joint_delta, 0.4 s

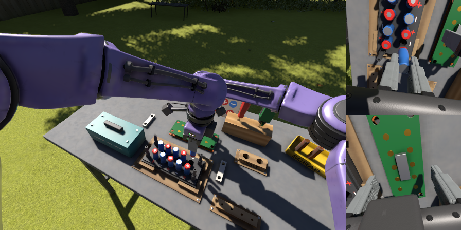R joints 108 19 67 78 -41 -93 16, 560 -70 77, 0 0 -100, 91 -41 0, 94. L joints 153 -8 46 96 3 -70 -42, 410 -51 158, 0 1 -100, 91 -41 0, 20. Torso joints 673. Base. Head 3 45. Camera 131 4 571, 70 3 -71, 5 -100 0

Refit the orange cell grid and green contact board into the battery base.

R470495484499464544486500 L464476480523461581482492 B500500500
